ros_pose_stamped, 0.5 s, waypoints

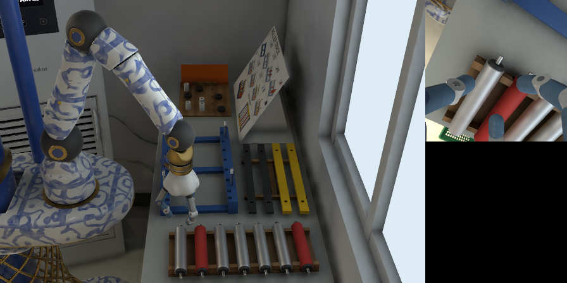R 381 -112 96, 0 0 -100, 100 5 0, 50, tips 0 -33 146, 28 17 146, -28 17 146. Base. Camera 442 -1184 1071, 1 82 -57, 100 -1 0
pose: {position: {x: 0.3806, y: -0.1116, z: 0.0955}, orientation: {x: -0.691, y: -0.723, z: 0.002, w: 0.002}}
gripper: {position: 0.0501}
thumb: {thumb_x: 0.0000, thumb_y: -0.0334, thumb_z: 0.1464}
index: {index_x: 0.0283, index_y: 0.0166, index_z: 0.1464}
middle: {middle_x: -0.0284, middle_y: 0.0166, middle_z: 0.1464}
base: {forward: 0.0000, left: 0.0000, turn_left: 0.000}

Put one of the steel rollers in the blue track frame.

pose: {position: {x: 0.3837, y: -0.1684, z: 0.0717}, orientation: {x: -0.694, y: -0.720, z: 0.001, w: 0.003}}
thumb: {thumb_x: 0.0000, thumb_y: -0.0328, thumb_z: 0.1464}
index: {index_x: 0.0283, index_y: 0.0170, index_z: 0.1469}
middle: {middle_x: -0.0284, middle_y: 0.0169, middle_z: 0.1469}
